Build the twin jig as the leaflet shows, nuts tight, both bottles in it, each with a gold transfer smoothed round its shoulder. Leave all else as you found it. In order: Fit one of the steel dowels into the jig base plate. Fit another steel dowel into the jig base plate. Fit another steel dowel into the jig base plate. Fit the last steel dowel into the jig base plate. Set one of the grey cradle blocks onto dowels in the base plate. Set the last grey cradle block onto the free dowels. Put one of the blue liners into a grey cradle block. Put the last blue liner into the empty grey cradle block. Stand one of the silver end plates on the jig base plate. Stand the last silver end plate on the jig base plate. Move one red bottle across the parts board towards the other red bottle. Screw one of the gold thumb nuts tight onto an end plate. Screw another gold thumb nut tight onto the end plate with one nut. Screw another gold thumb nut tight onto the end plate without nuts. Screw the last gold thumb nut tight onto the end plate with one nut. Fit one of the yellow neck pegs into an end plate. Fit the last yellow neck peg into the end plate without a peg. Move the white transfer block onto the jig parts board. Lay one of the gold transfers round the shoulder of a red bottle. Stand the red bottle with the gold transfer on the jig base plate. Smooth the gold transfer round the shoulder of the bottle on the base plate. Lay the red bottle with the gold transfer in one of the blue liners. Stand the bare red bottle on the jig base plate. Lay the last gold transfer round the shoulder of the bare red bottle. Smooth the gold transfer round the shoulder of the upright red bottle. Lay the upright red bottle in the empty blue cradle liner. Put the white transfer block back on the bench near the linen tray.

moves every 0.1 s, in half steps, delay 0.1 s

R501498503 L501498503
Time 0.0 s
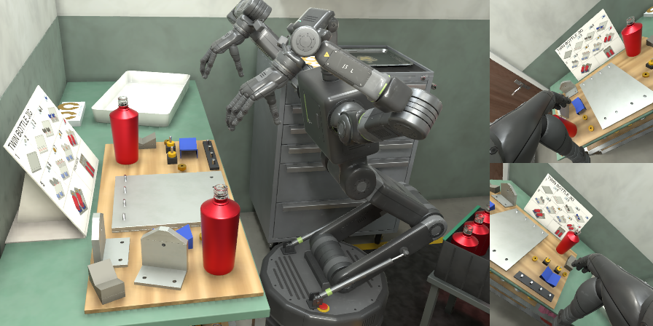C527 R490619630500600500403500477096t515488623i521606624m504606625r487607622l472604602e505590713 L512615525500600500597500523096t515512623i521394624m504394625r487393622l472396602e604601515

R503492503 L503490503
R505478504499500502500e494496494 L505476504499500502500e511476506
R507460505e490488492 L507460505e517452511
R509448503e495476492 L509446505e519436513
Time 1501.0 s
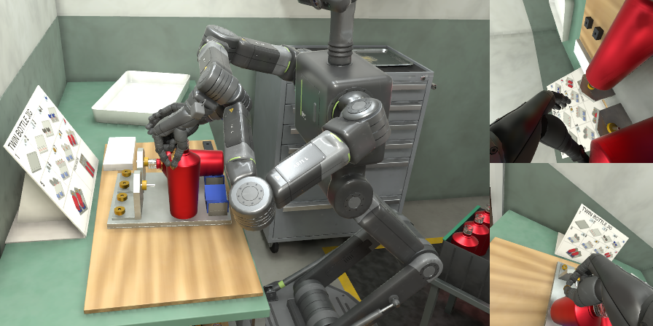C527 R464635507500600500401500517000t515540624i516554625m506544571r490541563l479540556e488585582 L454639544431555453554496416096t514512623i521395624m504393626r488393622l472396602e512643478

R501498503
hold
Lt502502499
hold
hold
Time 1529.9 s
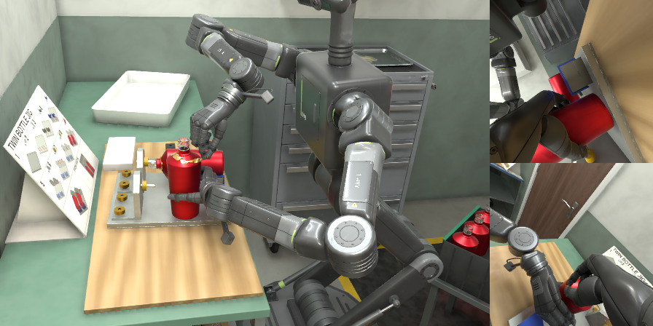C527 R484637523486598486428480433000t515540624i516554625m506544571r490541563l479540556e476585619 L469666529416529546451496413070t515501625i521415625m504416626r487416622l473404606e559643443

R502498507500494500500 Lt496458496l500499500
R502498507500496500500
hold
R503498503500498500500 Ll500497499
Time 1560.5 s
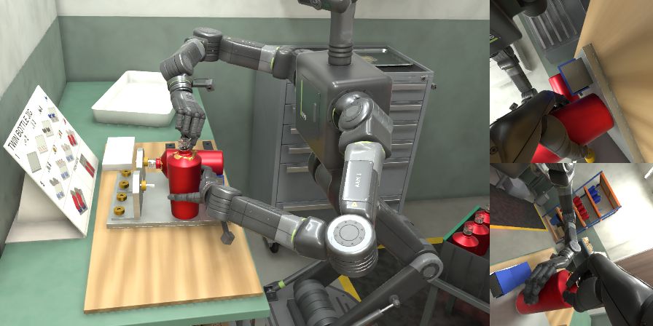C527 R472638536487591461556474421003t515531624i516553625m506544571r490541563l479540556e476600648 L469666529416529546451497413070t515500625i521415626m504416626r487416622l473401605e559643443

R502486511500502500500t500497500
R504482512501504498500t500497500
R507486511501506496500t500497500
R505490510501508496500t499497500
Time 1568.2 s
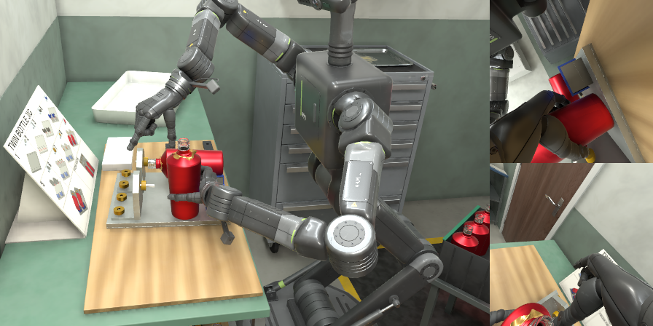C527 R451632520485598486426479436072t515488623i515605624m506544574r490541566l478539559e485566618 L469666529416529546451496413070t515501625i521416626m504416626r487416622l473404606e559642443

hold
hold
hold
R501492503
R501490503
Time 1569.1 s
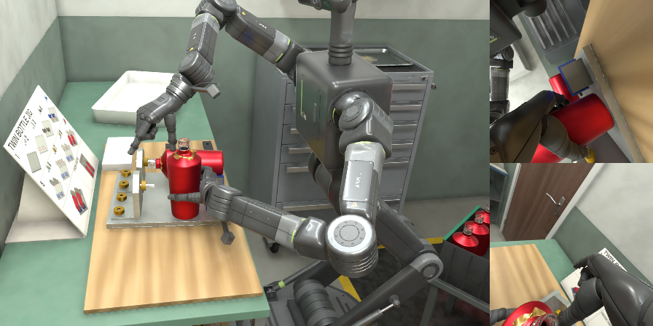C527 R451635520485598486426479436072t513488623i515605624m506544574r490541566l478539559e484567617 L469666529416529546451496413070t515501625i521416626m504416626r487416622l473404606e559642443

R503486503i501500500
R502474501t503500500
R502474490
R502486482t501500500
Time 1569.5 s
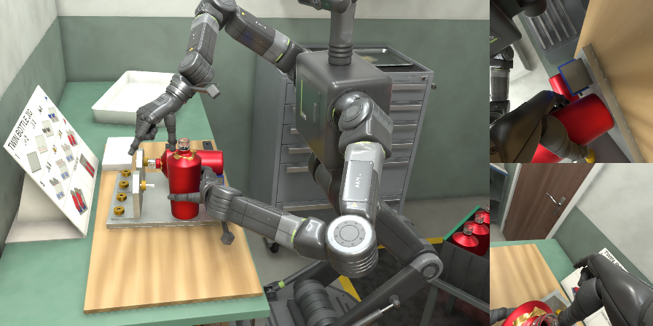C527 R451632519485598486426480436071t515488623i515605624m506544574r490541566l478539559e484566617 L469666529416529546451496413070t515501625i521416626m504416626r487416622l473404606e559643443

R503510486e501502479
R501526496 Lt496459497r501506500l499502501
R501522503
R501504504t500499500
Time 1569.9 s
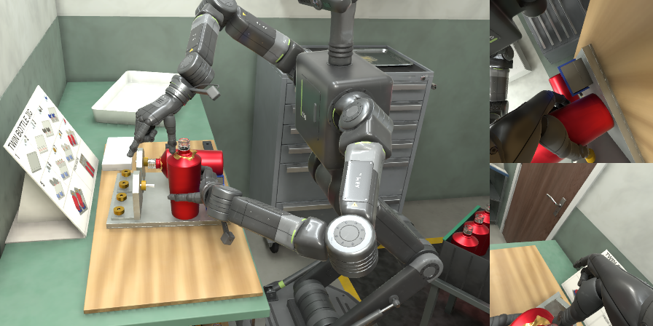C527 R451634516485598486426479436071t515489623i516605624m506544574r490541566l478539559e484567615 L469667529416529546451496413070t515501625i521415626m504416626r488416622l473404606e559643443

R501488503
R502476501
R505474491
R510488484
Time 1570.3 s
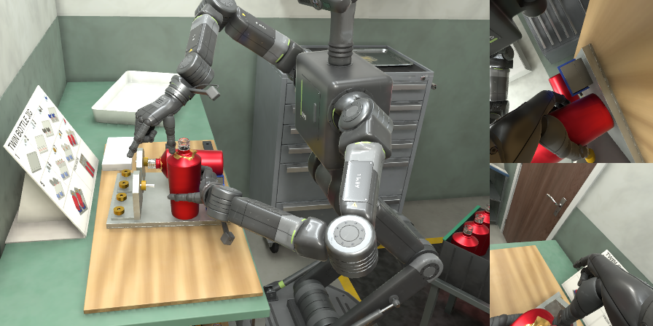C527 R451632516485598486426480436072t515487623i516605624m506544574r490541566l478539559e485566614 L469666529416529546451497413070t515501625i521415626m504416626r488416622l472404606e559643443

R509510486
R503526497
R501522503e499506491
R501504503
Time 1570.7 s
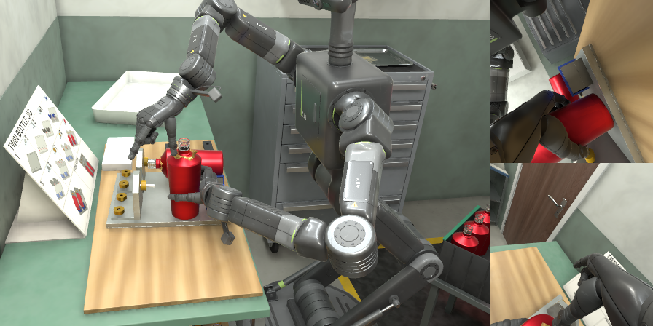C527 R452634514485598486426479436072t515488623i516605624m506544574r490540566l478539559e484568612 L469667529416529546451497413070t515501625i521415626m504416626r488416622l472404606e559643443

R503488503
R503476503
R508474495
R515486488
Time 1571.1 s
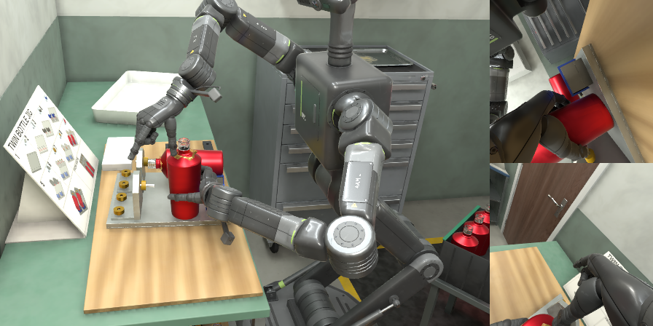C527 R453632514485598486426480436072t515488623i516605624m506544574r490540566l478539559e485566612 L469666529416529546451497413070t515501625i521415626m504416626r488416622l472404606e559643442

R514510490
R507528498
R501524503
R501504503
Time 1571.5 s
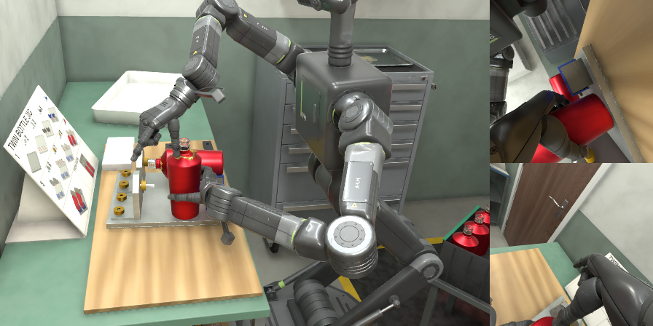C527 R455635511485598486426479436072t516488623i516605624m506544574r490540566l478539559e485568610 L469667529416529546451497413070t515501625i521415626m504416626r488416622l472403606e559643442

R501488504
R503474503e509484499
R511474498
R521488495
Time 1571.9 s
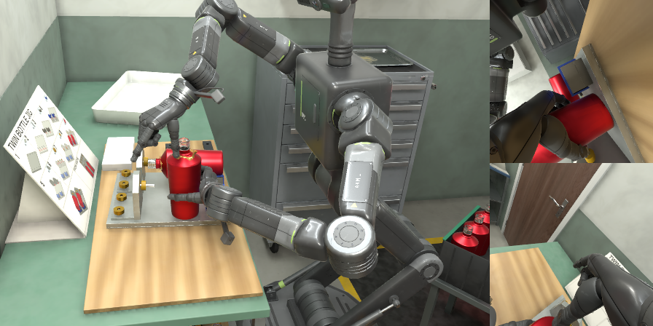C527 R455632512485598486426479436072t515488623i516605624m506544574r490540566l478539559e486565610 L469666529416529546451496413070t515501625i521415626m504416626r488416622l472404606e559642443

R518512496
R506526500
R501522503
R501504503
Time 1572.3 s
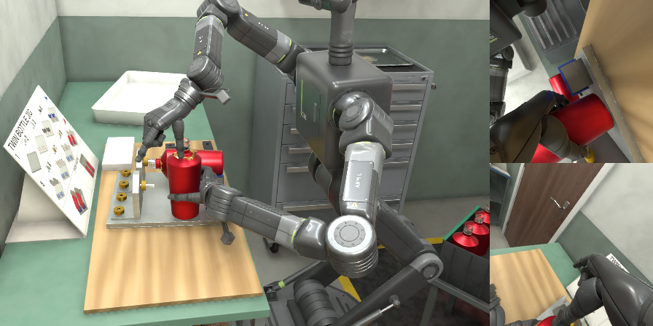C527 R457635510485598486426479436072t516488623i516605624m506544574r490540566l478539559e486567608 L469667529416529546451497413070t515501625i521415626m504416626r488416622l472403606e559643443

R503490503 Lt498460497l500502501
R503476503t498499500
R511474504
R520486503
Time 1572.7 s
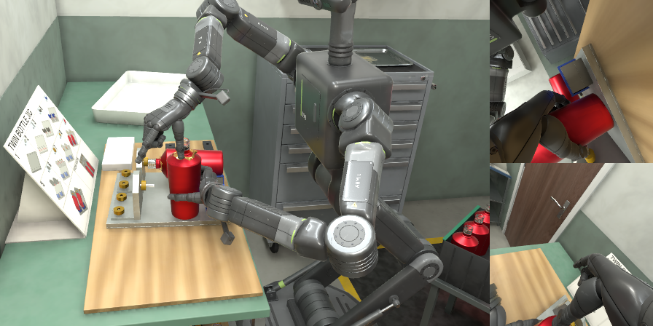C527 R457632510485598486426479436072t515488623i516605624m506544574r490540566l478539559e486565609 L469666529416529546451497413070t515501625i521415626m504416626r488416622l472404606e559643443

R516510502e505496491
R508526501t501500500
R503522503
R501504503
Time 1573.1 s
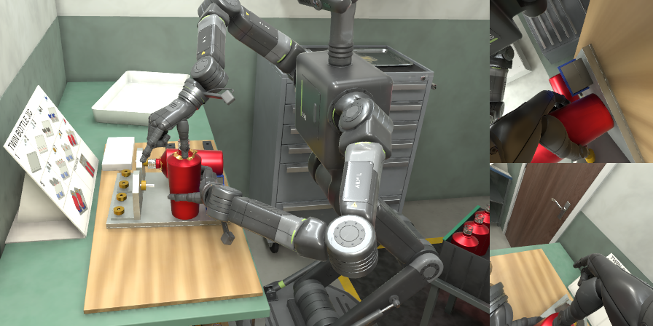C527 R460635510485598486426479436072t516488623i516605624m506544574r490540566l478539559e486565608 L469666529416529546451497413070t515501625i521415626m504416626r488416622l472403606e559643443

R501490504t499499500
R502476505t498499500
R511474506
R520486509
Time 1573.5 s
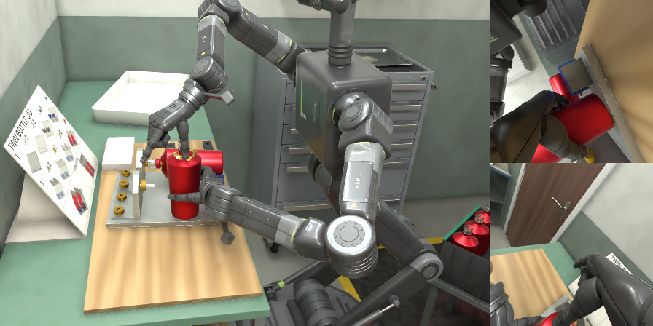C527 R460632511485598486426480436072t515488623i516605624m506544574r490540566l478539559e487564609 L469666529416529546451497413070t515501625i521415626m504416626r488416622l472403606e559643443

R516510508
R507526505e496508492
R501524503
R501506503
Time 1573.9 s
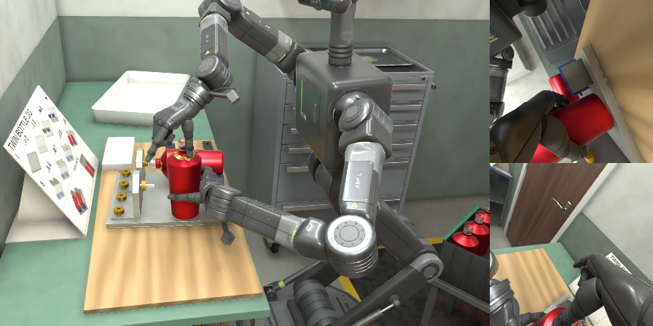C527 R463635511485598486426479436072t516487623i516605624m506544574r490540566l478539559e487564609 L469666529416529546451497413070t515501625i521415626m504416626r488416622l472403606e559643443

R501488504500502500500
R499474504
R499476502
hold
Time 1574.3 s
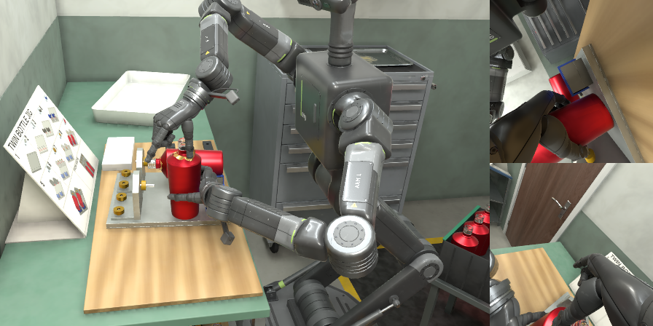C527 R462632512485598486425480437072t515488623i516605624m506544574r490540566l478539559e488563609 L469666529416529546451497413070t515501625i521415626m504416626r488416622l472403606e559643443

hold
Lt499460497l500503501
hold
hold
Li499522497r500507499l500508503
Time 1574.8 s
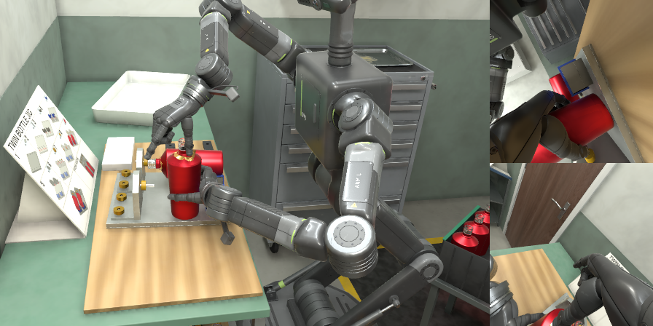C527 R462632511485598486425480437072t515488623i516605624m506544574r490540566l478539559e488563609 L469666529416529546451497413070t515501625i521415626m504416626r488416622l473406607e559643442

hold
hold
Ll501504501
Ll501501500
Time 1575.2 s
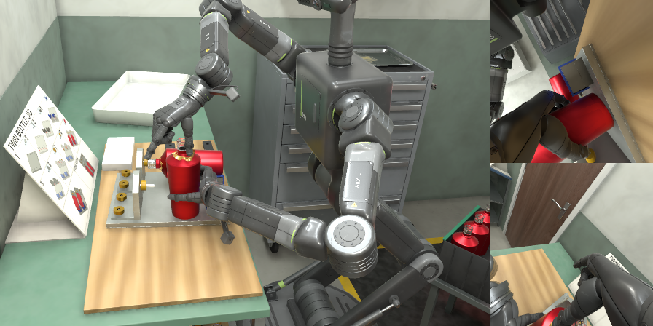C527 R463632512485598486425479437072t515488623i516605624m506544574r490540566l478539559e488563609 L469666529416529546451496413070t516501625i520416626m504417626r487417622l472408608e559643442

Ll501504501
hold
R501500503
R499506504
R499512504
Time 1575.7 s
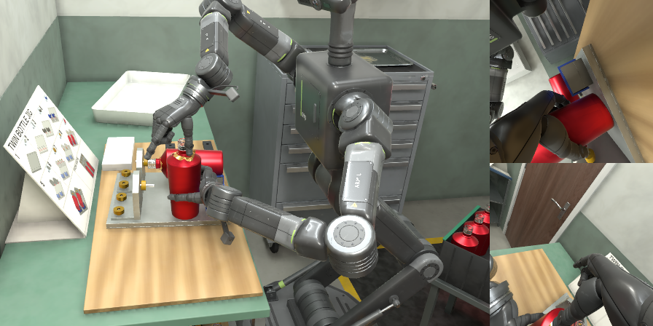C527 R462632512485598486425479437072t515488623i516605624m506544574r490540566l478539559e487564609 L469666529416529546451496413070t515501625i520416626m504417626r487416622l473409608e559643442

R499516502
R502514501
R502506501
R501500503
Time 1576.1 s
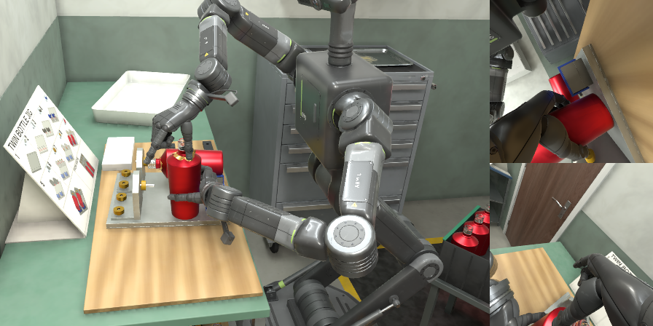C527 R462635511485598486425480437073t516487623i516605624m506544574r490540566l478539559e487565609 L469666529416529546451496413070t515501625i520416626m504417626r487416622l473409608e559643442

R501492504
R504488508e508488503
R507488509
R508498507
